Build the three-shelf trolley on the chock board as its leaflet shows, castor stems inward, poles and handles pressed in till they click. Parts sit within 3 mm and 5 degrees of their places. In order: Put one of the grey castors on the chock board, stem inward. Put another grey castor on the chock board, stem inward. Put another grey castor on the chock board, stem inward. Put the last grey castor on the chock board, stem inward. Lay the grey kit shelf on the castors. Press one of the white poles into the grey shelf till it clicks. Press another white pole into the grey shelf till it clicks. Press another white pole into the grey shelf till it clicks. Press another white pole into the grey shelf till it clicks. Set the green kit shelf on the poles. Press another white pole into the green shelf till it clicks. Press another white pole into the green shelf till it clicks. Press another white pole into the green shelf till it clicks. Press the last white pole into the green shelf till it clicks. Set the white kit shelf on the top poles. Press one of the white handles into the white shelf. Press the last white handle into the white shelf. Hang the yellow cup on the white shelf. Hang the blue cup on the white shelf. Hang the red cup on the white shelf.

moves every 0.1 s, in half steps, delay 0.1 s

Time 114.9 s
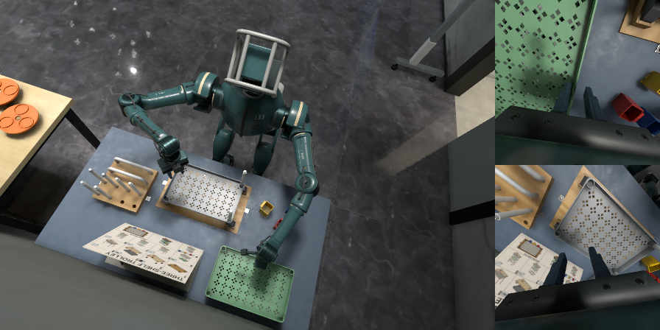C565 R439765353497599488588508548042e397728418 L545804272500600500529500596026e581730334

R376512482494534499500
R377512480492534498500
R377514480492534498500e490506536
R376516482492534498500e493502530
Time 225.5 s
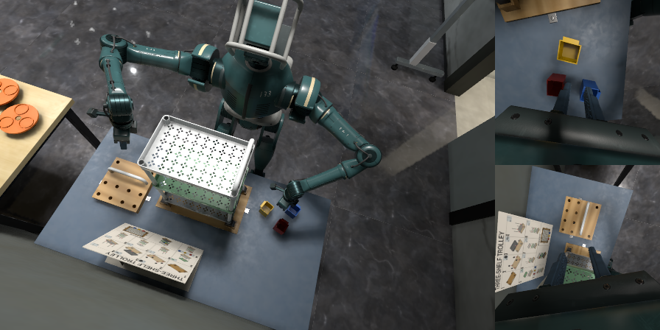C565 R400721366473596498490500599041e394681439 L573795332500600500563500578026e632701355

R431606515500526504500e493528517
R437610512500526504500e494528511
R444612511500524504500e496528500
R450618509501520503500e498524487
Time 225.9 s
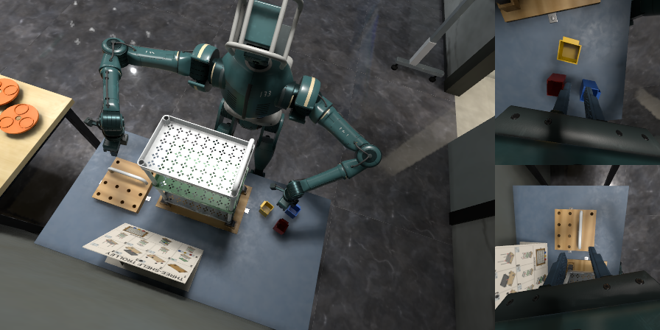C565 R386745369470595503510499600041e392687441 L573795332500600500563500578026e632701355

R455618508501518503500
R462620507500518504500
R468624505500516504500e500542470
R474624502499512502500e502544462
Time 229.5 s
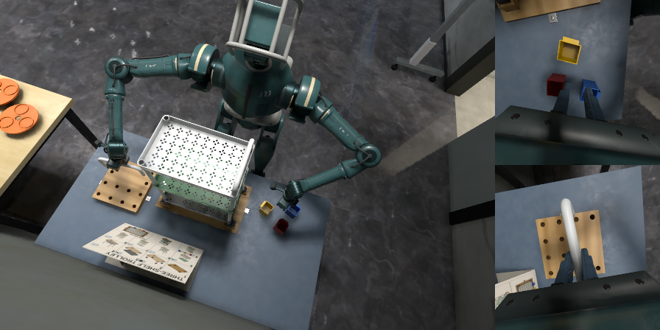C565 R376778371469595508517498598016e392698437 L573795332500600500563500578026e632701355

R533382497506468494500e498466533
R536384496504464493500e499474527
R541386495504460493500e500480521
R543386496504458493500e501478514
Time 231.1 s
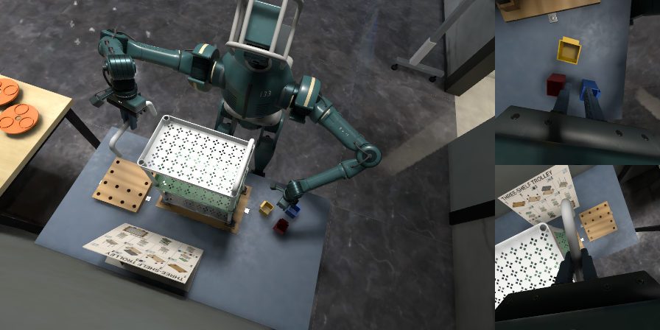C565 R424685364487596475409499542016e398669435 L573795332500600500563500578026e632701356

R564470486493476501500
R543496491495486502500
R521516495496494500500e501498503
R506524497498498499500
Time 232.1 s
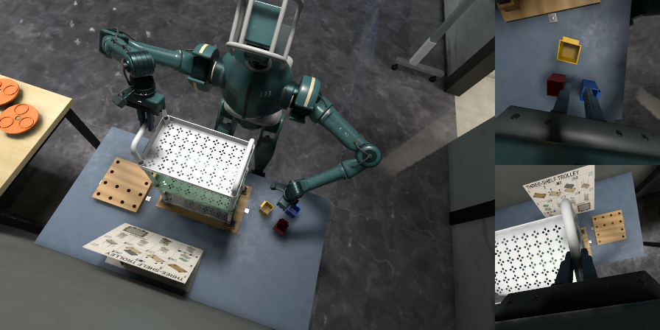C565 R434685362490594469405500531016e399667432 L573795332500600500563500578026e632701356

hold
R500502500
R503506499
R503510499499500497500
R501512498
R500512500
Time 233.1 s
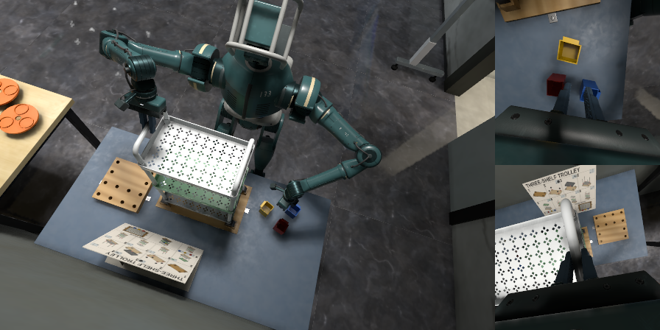C565 R434689362491594469405501531016e398669433 L573795332500600500563500578026e632701356

R500512500
R500512500
R500510500
R500510500
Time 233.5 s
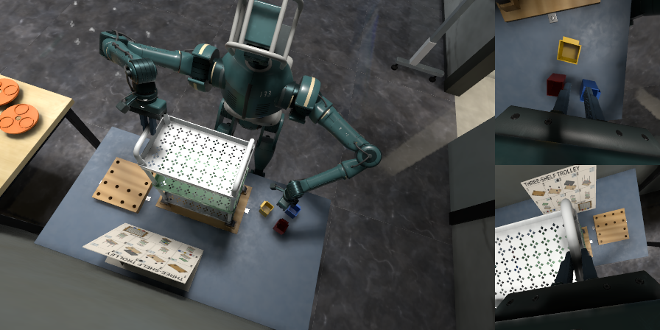C565 R434692362491594468405501530016e397670434 L573795332500600500563500578026e632701356

R500512500
R501512498
R500512500
R500512500
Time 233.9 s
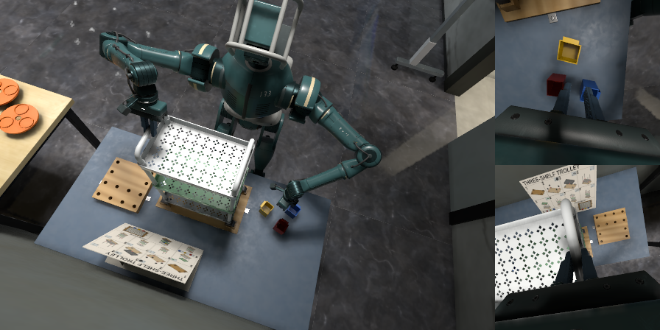C565 R434694362491595469405501530016e397671434 L573795332500600500563500578026e632701356

R500510500
R500510500
R500512500
R500516500
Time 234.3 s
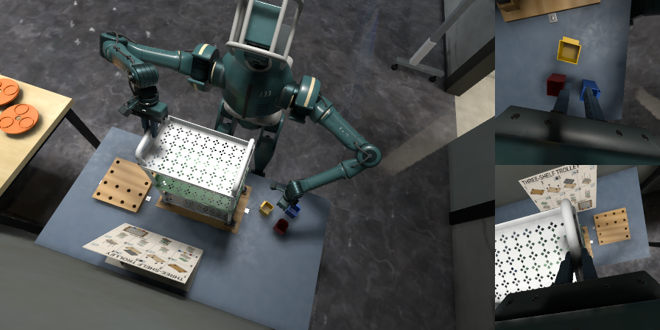C565 R434695362490594468405501530016e397672434 L573795332500600500563500578026e632701356

R499520497
R499526497
R499530497
R498502499
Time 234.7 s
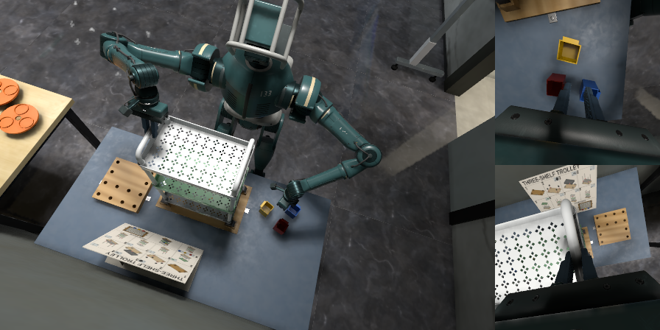C565 R435696362490594467405501531016e396673434 L573795333500600500563500578026e632701355

hold
hold
hold
hold
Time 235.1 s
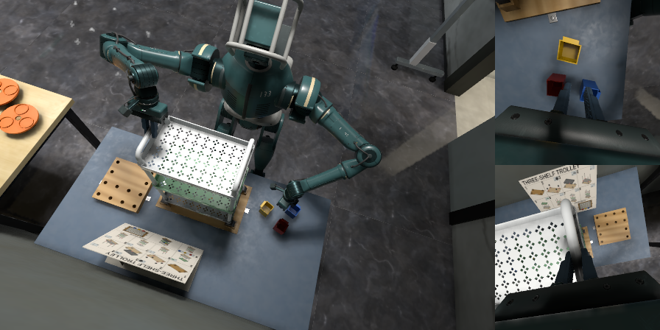C565 R434696362491594468405501530016e397673434 L573795332500600500563500578026e632701356

hold
R500500500500500500500
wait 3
R500500500500500500520 L500500500500500500540
L500500500500500500540
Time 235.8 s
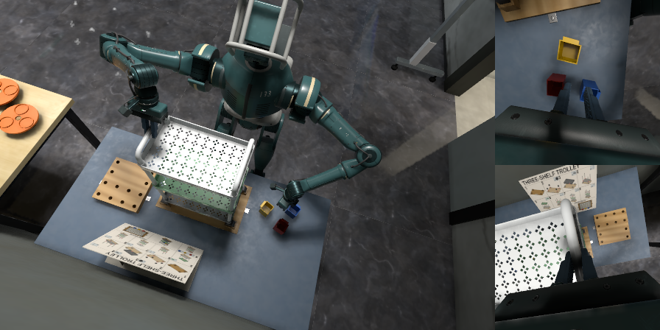C565 R434696361491594468405501530021e397673434 L573795332500600500563500578030e632701356

L500500500500500500540
L500500500500500500540
L500500500500500500537
hold
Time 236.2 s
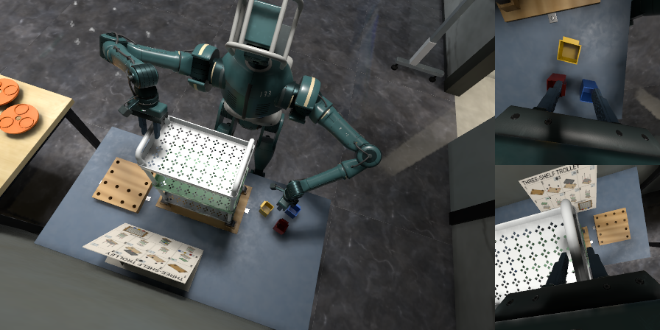C565 R434696361491594468405501530036e397673434 L573795332500600500563500578066e632701356

hold
hold
L500502500
R500488500 L491508500
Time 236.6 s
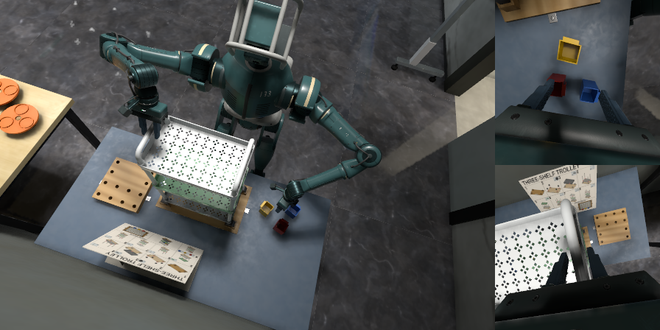C565 R434696361491594468405501530036e397673434 L573795332500600500563500578085e632701356

R500470500 L481518501
R500446500 L468534501
R500426500 L455546503
R500414500 L447550501
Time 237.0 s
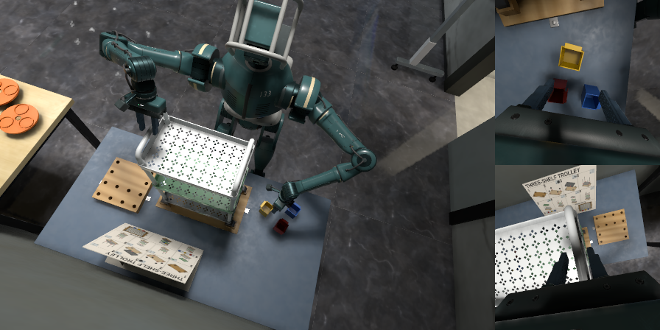C565 R434685362491594468405501530036e399668432 L566802333501600500563500578085e625705350

R500414500e526450489 L449550502
R500432500e525450500 L461540502
R502454501e518466500 L474526502499498502500
R500478500500500500500 L486512501
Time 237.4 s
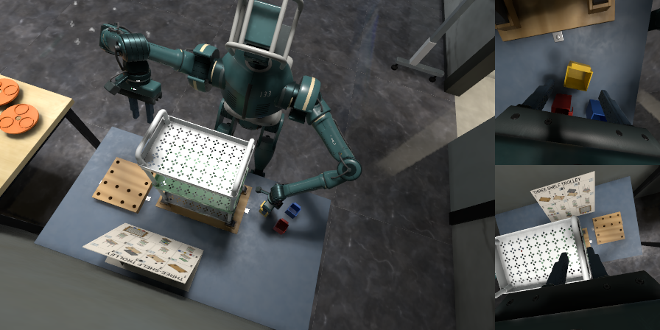C565 R434670362491594468405501531036e403659431 L558810333500600500563500578085e616711345

hold
R500500500
R500500500
hold
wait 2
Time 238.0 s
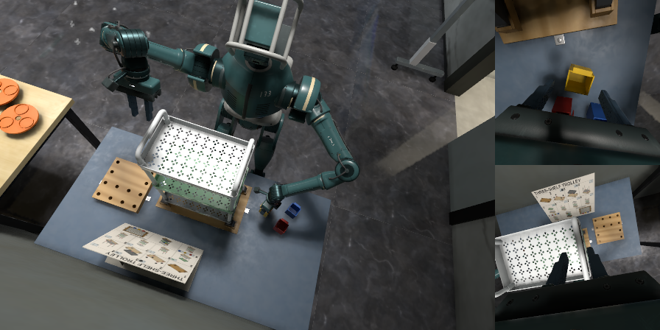C565 R434669362491594468405501531036e403659430 L557811333500600500562500578085e616711345

L504518500500502500500
L506538501500504500500
L505554503
L502556501500502500500
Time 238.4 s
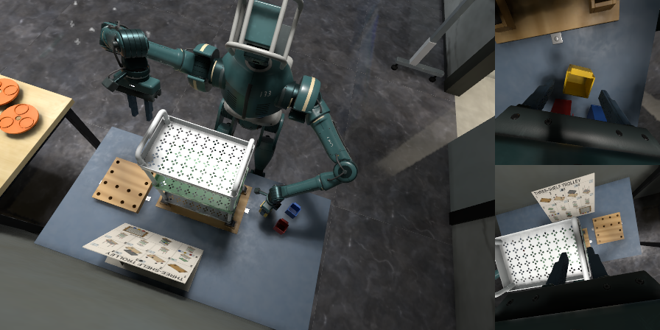C565 R434669361491594468405501531036e403659430 L558818333500600500564500577085e614715345

L500548500
L500536500
L500520500
hold
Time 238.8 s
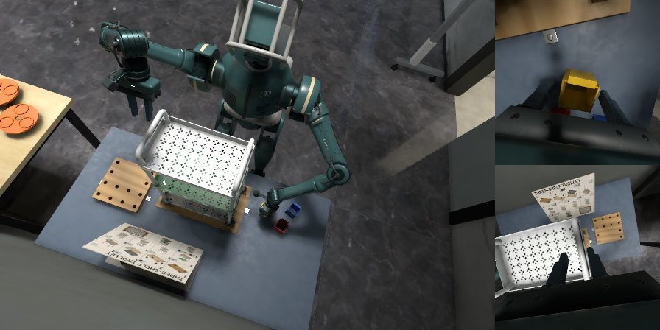C565 R434669361491594468405501531036e403659430 L558826333500600500564500577085e611720345

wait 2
L500498500500500500460
L500498500500500500460
L500500500500500500460
L500500500500500500460
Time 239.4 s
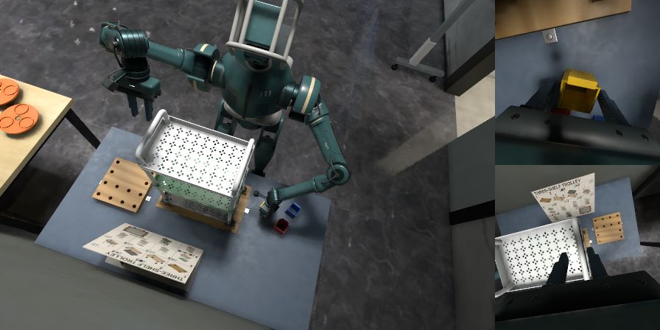C565 R434669362491594468405501531036e403659430 L558826333500600500564500577071e611720345

L500500500500500500460
L500500500500500500460
L500500500500500500490
L500500500500500500490
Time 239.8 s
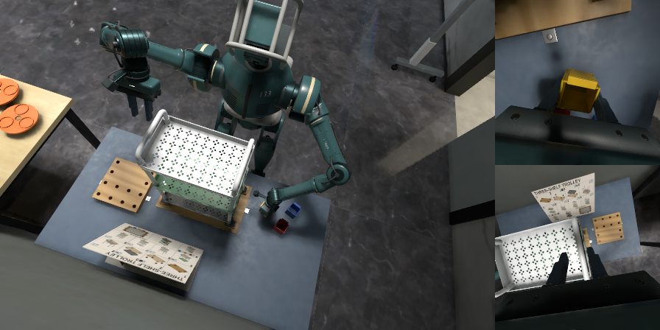C565 R434669362491594468405501531036e403659430 L558826333500600500564500577055e611720345

L500500500500500500490
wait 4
L500484500e502486496
L500462500
L500438500
L501420503502496501500
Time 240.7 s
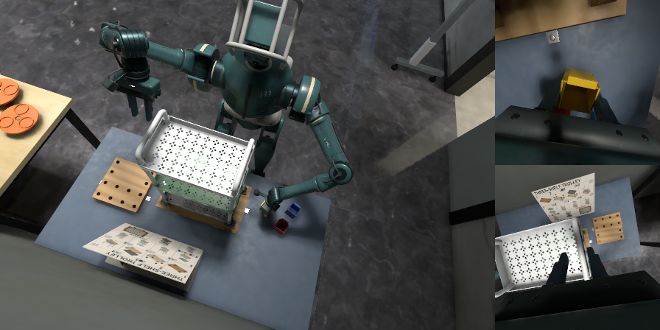C565 R434669361491594468405501531036e403659430 L558818333500600499564500577055e614715345

L501400507504490500500
L501384514504484500500
L500378521506478501500e540444519
L499376527508472502500e541442522
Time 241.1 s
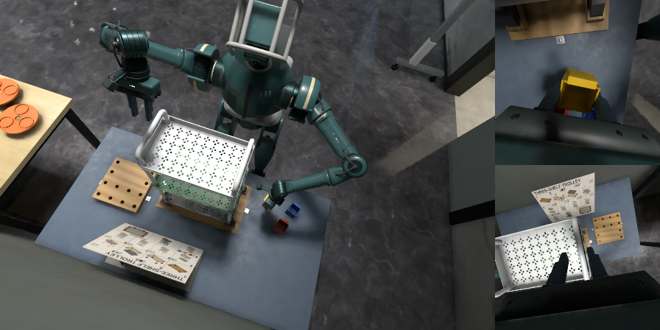C565 R434669361491594468405501530036e403659430 L558794336499600502555499583055e623704348

L496378534510464503500
L494380540512460502500
L493380544513456500500
L491382547513452500500
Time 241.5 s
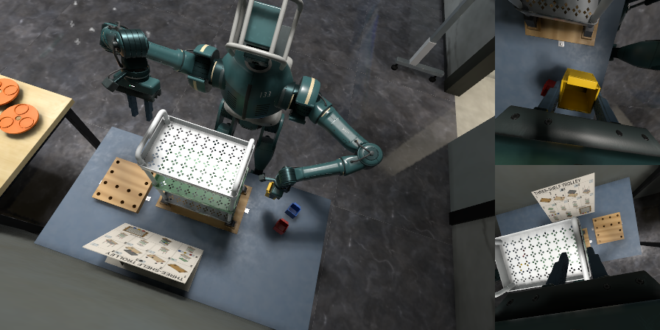C565 R434669362491594468405501531036e404659430 L557768344495599509529493595055e630694354

L486384552514448499500e518460517
L484388555514444499500e507456513
L478390558515442497500
L473392560514442494500
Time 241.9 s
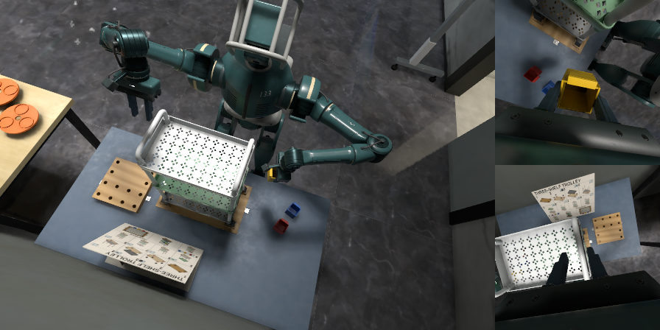C565 R434669362491594468405501531036e403659430 L553743356490598515489484598055e632686357

L464394560514442491500
L455398562512440490500e462432486
L446404564510440490500e447420485
L436410561507442490500e431412488
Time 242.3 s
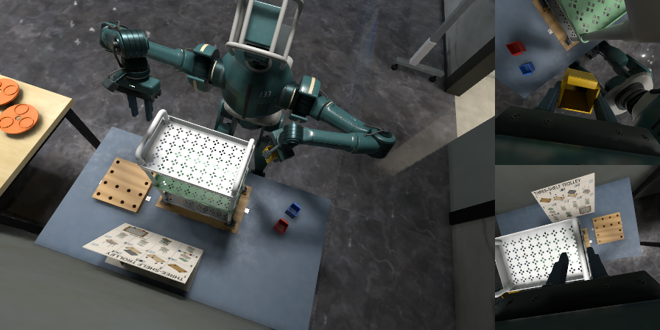C565 R434669361491594468405501531036e403659430 L544721369489598518448479583055e624672354

L420418557506444489500e412404491
L409428551502446488500
L400442544498452487500
L390454537495458488500
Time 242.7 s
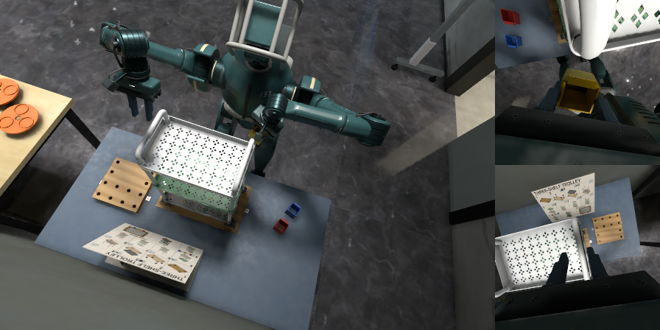C565 R434669361491594468405501531036e403659430 L525705380492599515418485556055e602651354

L383464528491464491500
L380474520489470492500e367442540
L382486512489476492500e370458544
L388496506489480492500
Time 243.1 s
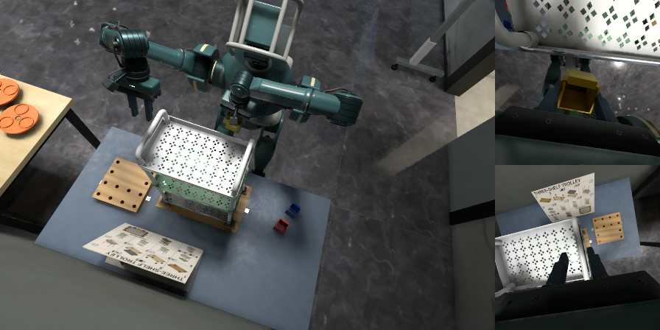C565 R434669362491594468405501531036e404659430 L500699385497600506407495536055e573638362

L412506503491486495500
L441516500492492498500
L470522497496496500500
L489524499
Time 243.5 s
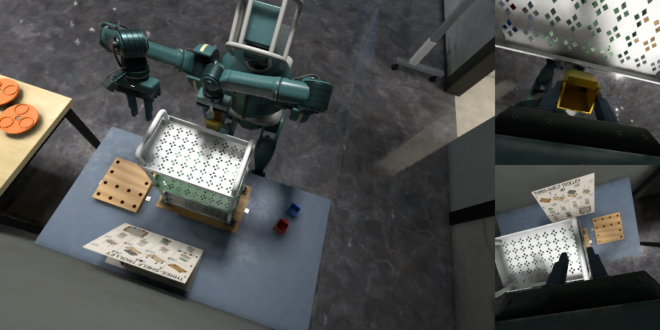C565 R434669362491594468405501531036e403659430 L486702385500600500404500529055e558638367

L498516499
hold
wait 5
L499502497
L498502492
